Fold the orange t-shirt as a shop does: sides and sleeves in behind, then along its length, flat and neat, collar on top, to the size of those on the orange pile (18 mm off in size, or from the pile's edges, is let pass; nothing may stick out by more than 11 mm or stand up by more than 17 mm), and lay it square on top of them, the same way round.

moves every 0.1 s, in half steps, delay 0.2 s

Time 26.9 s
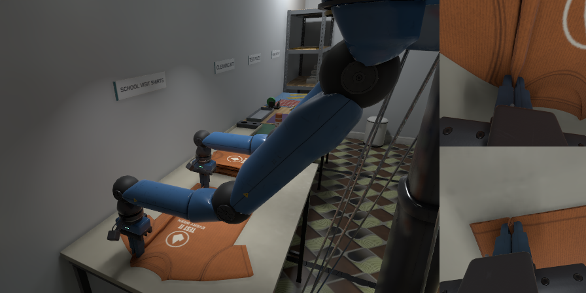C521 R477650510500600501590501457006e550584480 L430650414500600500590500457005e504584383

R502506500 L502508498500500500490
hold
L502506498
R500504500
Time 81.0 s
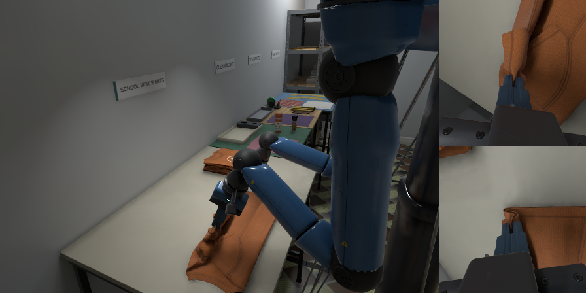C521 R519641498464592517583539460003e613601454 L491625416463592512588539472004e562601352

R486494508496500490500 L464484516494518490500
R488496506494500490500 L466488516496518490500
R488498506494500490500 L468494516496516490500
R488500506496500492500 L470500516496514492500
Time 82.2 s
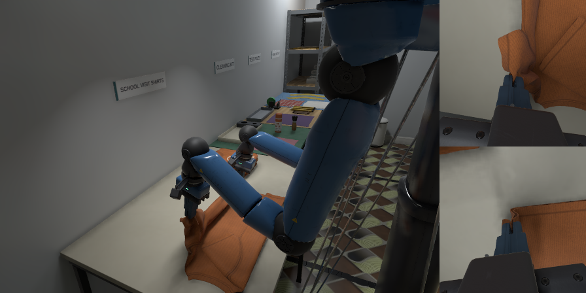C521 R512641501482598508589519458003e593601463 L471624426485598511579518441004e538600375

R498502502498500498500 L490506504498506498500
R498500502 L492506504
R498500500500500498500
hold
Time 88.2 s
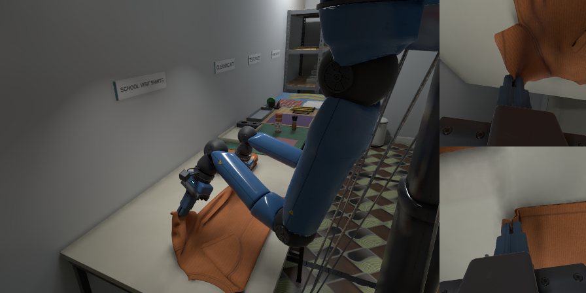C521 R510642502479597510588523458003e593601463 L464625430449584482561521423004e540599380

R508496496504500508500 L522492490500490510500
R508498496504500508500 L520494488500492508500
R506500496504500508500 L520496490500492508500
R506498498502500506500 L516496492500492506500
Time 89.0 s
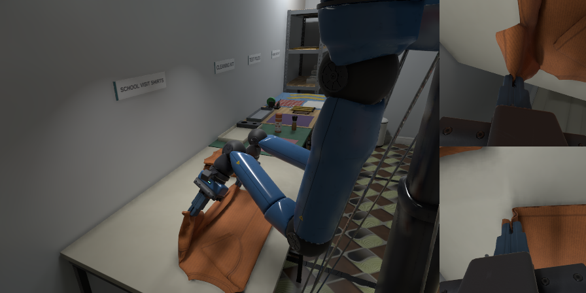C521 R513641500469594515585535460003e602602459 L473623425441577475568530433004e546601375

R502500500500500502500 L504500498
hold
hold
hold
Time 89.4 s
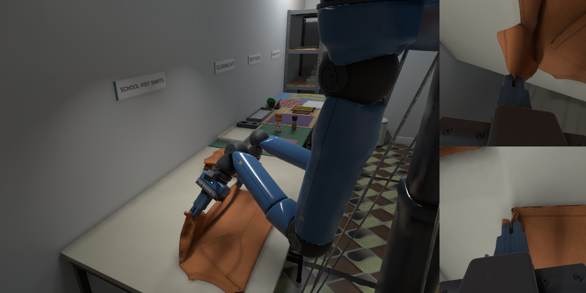C521 R514641500467593515584536460003e604602458 L474622425441576474569531434004e547601374

L500500500
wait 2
L502500500
R500498500502500502500 L504500498502498502500
R502498498 L506500496
R504500498502500502500 L508500496500496502500
R504500498502500504500 L510500494502494504500
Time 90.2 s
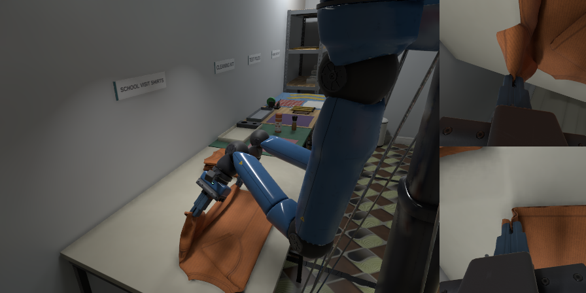C521 R513641500466593516584537460003e604602458 L475623425441576474569532435004e547601374

R506500498502500506500 L512500494502494504500
R506500498502500506500 L514502492502494506500
R506500498504500508500 L516504492504492506500
R506500496504502508500 L518506492504490506500
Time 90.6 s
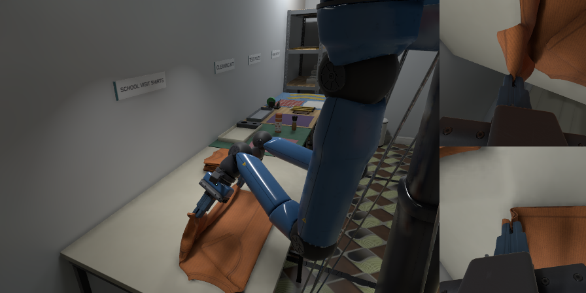C521 R515641500463591517583540461003e607602457 L477623423440575472571534438004e548601372

R506500496504500508500 L518508490504490506500
R508502496504500508500 L520510490506490506500
R508504496504500508500 L520512488508488504500
R508504496504500508500 L522514488508488504500
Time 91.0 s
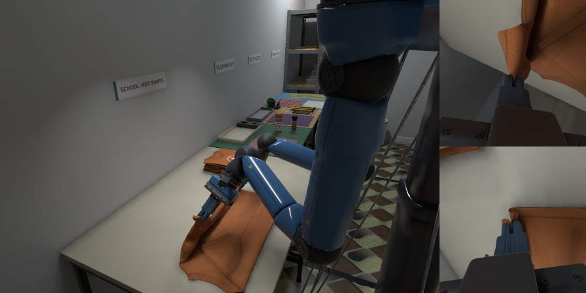C521 R516641499458589520580546462003e612601455 L481625421438573470573539444004e550602369

R508504496504500508500 L524516488508488506500
R510504496504500508500 L524520488508486506500
R510504496504500508500 L526522486510486504500
R510506496502500506500 L526522486510486502500
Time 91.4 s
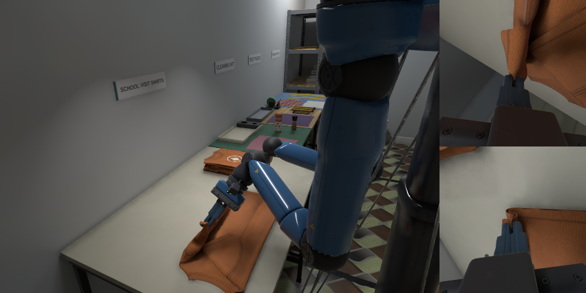C521 R518643498452585523576553463003e618600451 L486629419438572469576546455004e553602364

R510506496502500506500 L524524488512486502500
R510506494502500504500 L524524488514486504500
R508506494502500504500 L524524488514486504500
R508506496502500504500 L524524488514488502500
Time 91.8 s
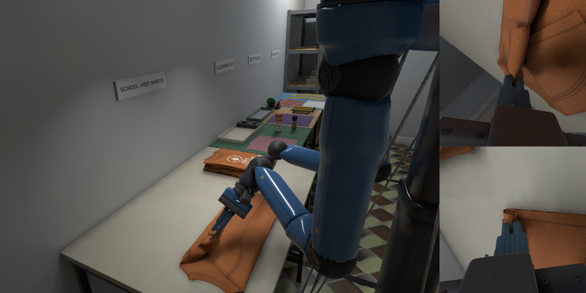C521 R520644497449582524574557464003e623598449 L492634416439573469579552468004e555602360

R508506496 L524524488516488502500
R506506496502500502500 L522522490516490502500
R506506498 L520520492516492500500
R508504498500500502500 L518518492516492500500
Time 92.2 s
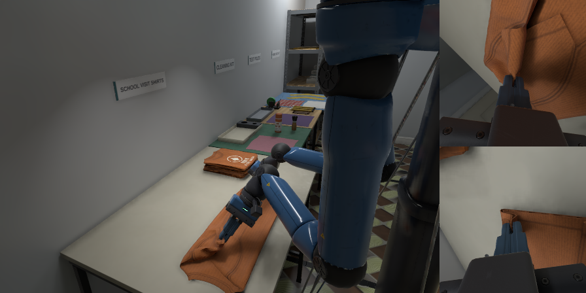C521 R522645496447581525573559465003e626598448 L497639413440575472580556481004e556601354

R506504498 L516516492516492502500
R504504498502500502500 L514514492516494502500
R504502498 L512512492514496500500
R504502498 L512510494512496500500
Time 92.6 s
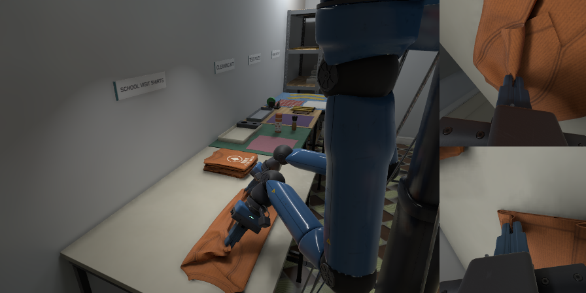C521 R523646496446580525572560465003e627597447 L500642412441578477580559491004e558601349

L512508496512498502500
R502502498 L508508496512498502500
L508508496510498500500
R502500498500500502500 L506506498508500500500
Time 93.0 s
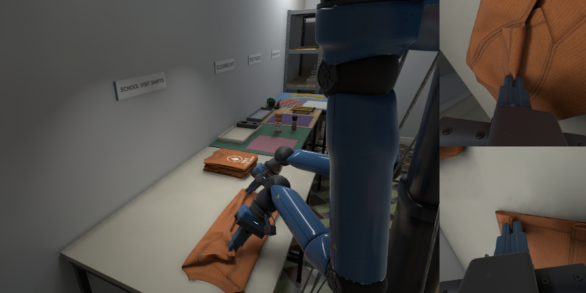C521 R523647496446580526572560466003e628597447 L503645411441579484580560498004e559600344

R502500500 L506504496506500500500
R502502500 L504502496506500500500
hold
L500500500
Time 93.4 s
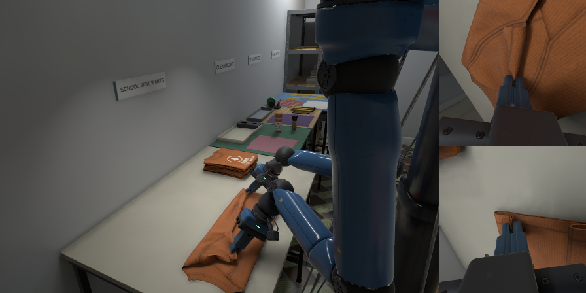C521 R524647495445579526572561466003e629596447 L504646410441580488580560502004e560599340

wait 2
L502500500
L502500500502498500500
R502498500 L504500498504498502500
L504502498504500502500
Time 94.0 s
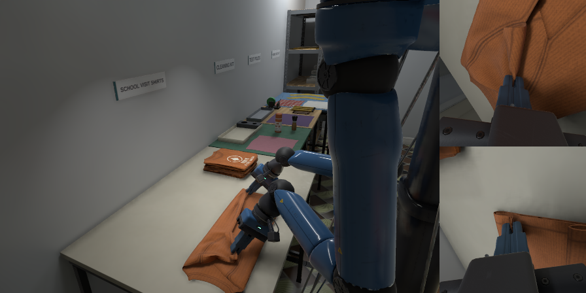C521 R524647495445579526572561466003e629596447 L504646410441580489580560503004e560599339

L506502500506500502500
R500500498502500502500 L506500500506500502500
L506500498506500500500
R502500500 L506502498506500500500
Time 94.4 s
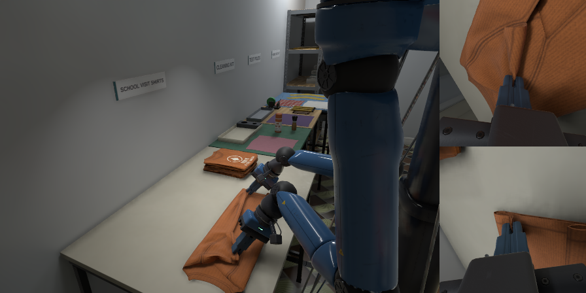C521 R524647495445579526571561466003e629596446 L506646410440579492579561506004e560598337

R502500500 L506502498506500502500
L506502498506500502500
hold
L502500500
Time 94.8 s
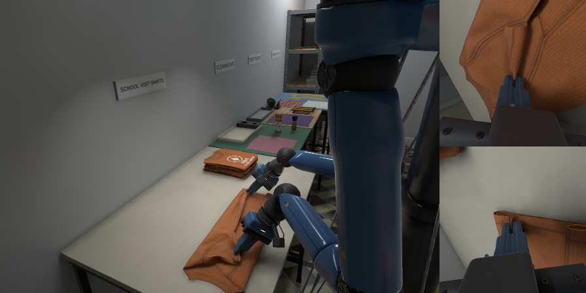C521 R524647495444579527571562466003e630596446 L507647409439579495579561508004e560597335

hold
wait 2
L498498500
L496498502
L494498502
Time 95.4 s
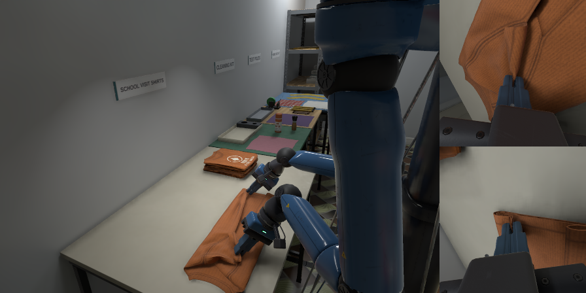C521 R524647495444579527571562466003e630596446 L507647409439579496578561509004e560597334

L494498502498498498500
R498498502 L494496502496500498500
L492496502
R498498500498500498500 L492496500498500500500
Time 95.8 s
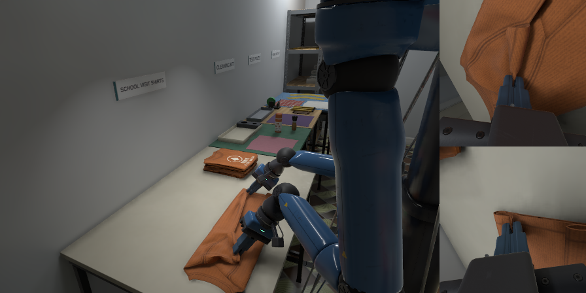C521 R524647495444579527571562466003e629596446 L506646410440580495579561508004e560597335

L494498500
R498500502 L496498502498498498500
L496498502
R500500500500500500519 L496498500498500500519
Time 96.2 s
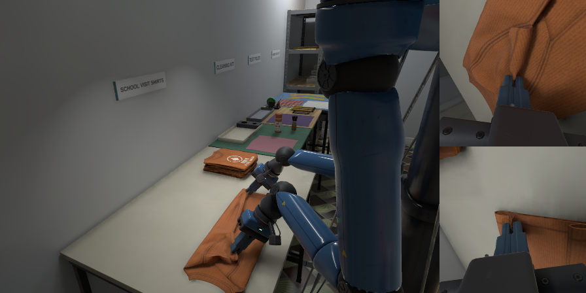C521 R524647495445579526572561466003e629596447 L504646410440580493580560507004e561598337

hold
hold
hold
hold
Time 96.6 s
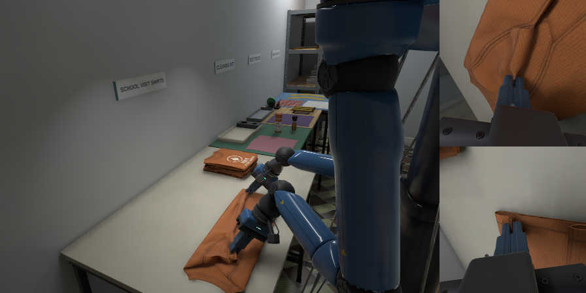C521 R524647495445579526572561466003e629596447 L504645410440580493580560507005e561598337

hold
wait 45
R500498500
L502498500
R504494498 L504494500
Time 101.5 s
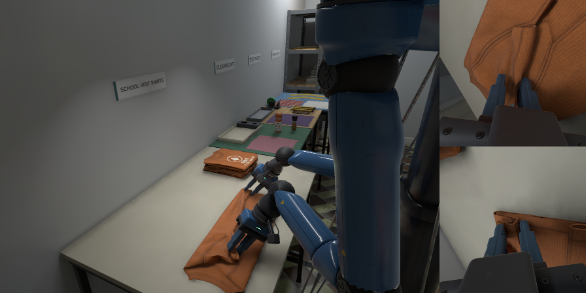C521 R524647495445579526572561466022e629596447 L504645410440580493580560507023e561598337

R506490498 L506492500
R508488496 L510488502
R510486496 L512486502
R512484494 L512484502
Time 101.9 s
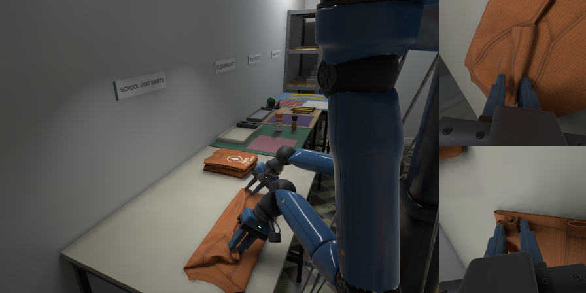C521 R525645495445579526572561466022e629596446 L505644410440580493580560507023e560598337

R512482494 L512482500
R512480494 L514478500
R512478494 L514478502
R512476494 L512474502
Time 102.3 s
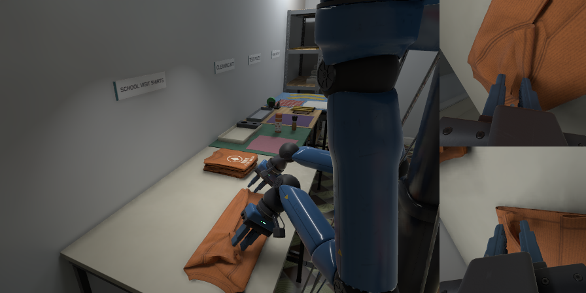C521 R528641494445579526572561466022e632595445 L508640411440580493580560507023e559598336

R512472494 L512472502
R512470494 L512470502
R510470496 L512470502
R508472496 L510472502
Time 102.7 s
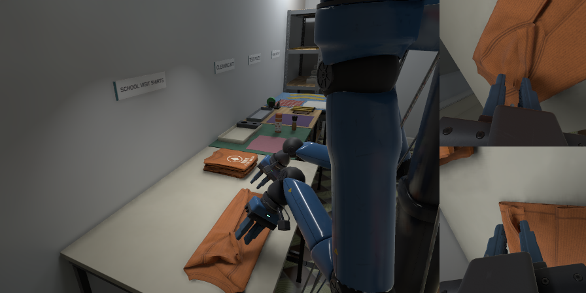C521 R530636492445579526572561466022e635594444 L511635411440580493580560507023e558598337

R506474496 L508476500
R506480498 L506480500
R504484498 L504484500
R502490498 L502490500
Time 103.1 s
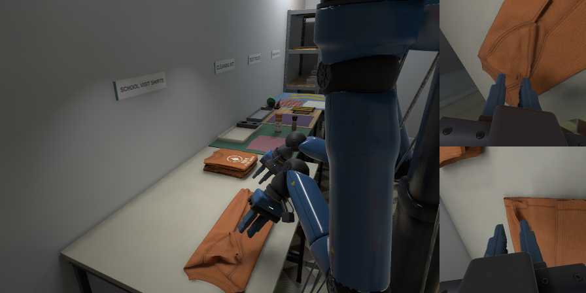C521 R532630492445579526572561466022e636593443 L513628411440580493580560507023e556598338

hold
hold
hold
R498502502500500498500 L498500500500500498500
R496502502498500496497 L494502498500500496504
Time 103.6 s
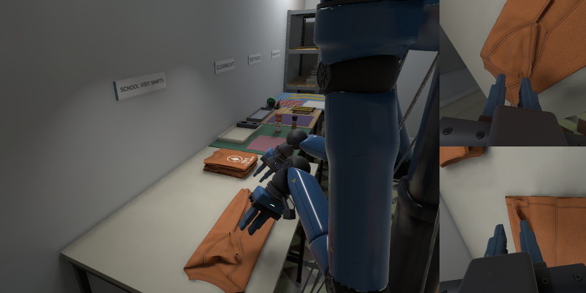C521 R532629491445579526572561466022e637593443 L513627411440580493580560507023e556598338

R494506504496500492500 L488504496502500492500
R490508504494500488500 L484506494502500488509
R486508506494500486500 L478506492502500484500
R486510508492500484500 L474506492502500482512
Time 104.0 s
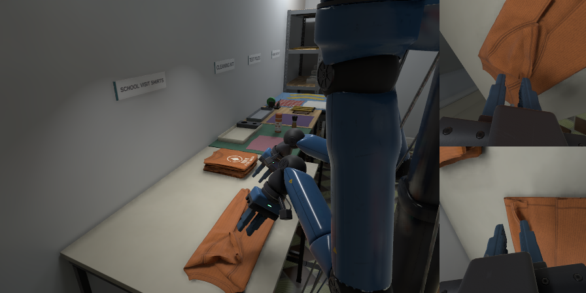C521 R531630492450583524575556464022e632595445 L511628410445583493583555507024e559598338

R484514508490500480495 L472508490502500480500
R482516508490500478492 L470510488502500478507
R480516510490500478500 L468510488502500476500
R480514510488500478500 L466510488502500476506
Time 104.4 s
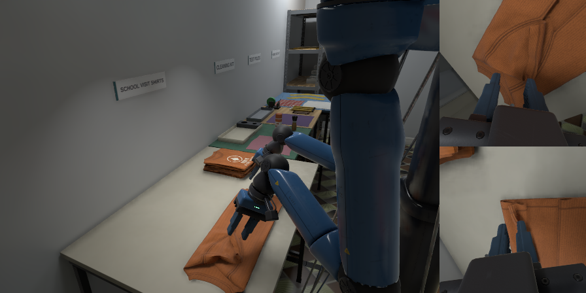C521 R528632493460590519581544461011e623598449 L506630408457590495590544508042e563599341

R480514510488500476500 L466510488502500476500
R480514510490500476496 L466510488504498476506
R480512508490500478500 L468510488504498478500
R482512508490500480500 L468508490502500478504
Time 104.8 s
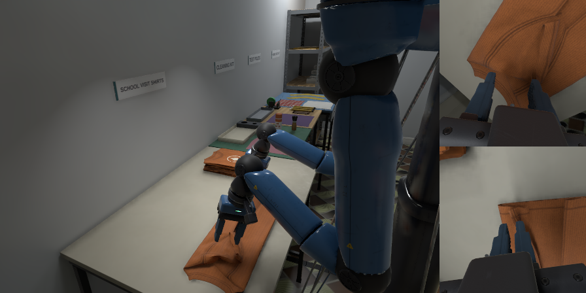C521 R523636496476597511587526458005e608601456 L498632406474597497596526509055e564600350

R484510508490500480500 L472506490502500480500
R486508508490500482495 L474504490502500482504
R488508506492500486500 L478504490502500484500
R490506504494500488500 L482504494502500486500
